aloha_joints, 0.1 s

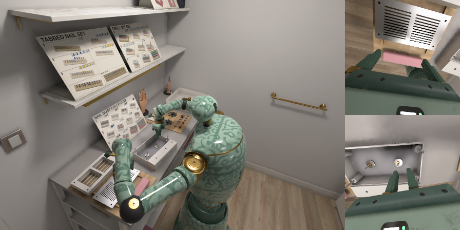R joints 95 31 -76 113 131 -126 124, 461 -104 110, 0 1 -100, 1 -100 -1, 23. L joints 109 71 -83 122 140 -123 94, 434 324 154, 0 1 -100, -1 -100 -1, 110. Torso joints 221. Base. Camera -11 819 971, 32 -78 -55, -91 -42 7
[1.902, 1.233, -1.457, 2.121, 2.443, -2.148, 1.633, 1.00, 1.654, 0.544, -1.325, 1.965, 2.290, -2.203, 2.168, 0.21, 0.221, 0.000, 0.000, 0.000]

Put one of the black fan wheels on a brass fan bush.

[1.906, 1.233, -1.456, 2.122, 2.446, -2.151, 1.636, 1.00, 1.676, 0.689, -1.298, 2.041, 2.359, -2.225, 2.129, 0.21, 0.220, 0.000, 0.000, 0.000]
